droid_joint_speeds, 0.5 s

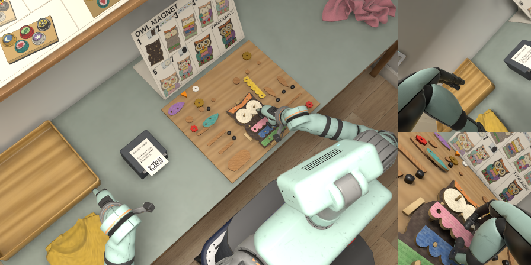R joints -5 40 -18 130 36 -87 66, 354 -265 34, 1 0 -100, 100 -5 1, 8, tips 15 24 90, 15 53 92, 6 37 56. L joints 24 56 13 133 108 -136 85, 401 335 291, 0 0 -100, -100 0 0, 81, tips 13 10 103, 18 -89 104, 3 -90 105. Torso joints 291. Base. Camera 76 344 1431, 27 -27 -93, -67 -74 2

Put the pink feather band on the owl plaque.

[-0.06, 0.06, 0.00, -0.05, -0.06, 0.28, -0.12, 0.94, 0.000, 0.000, 0.000, 0.000, 0.000, 0.000, 0.000, 0.000, 0.000, 0.00, 0.00, 0.00, 0.00, 0.00, 0.00, 0.00, 0.00, 0.000, 0.000, 0.000, 0.000, 0.000, 0.000, 0.000, 0.000, 0.000, 0.000, 0.000, 0.000, 0.000]
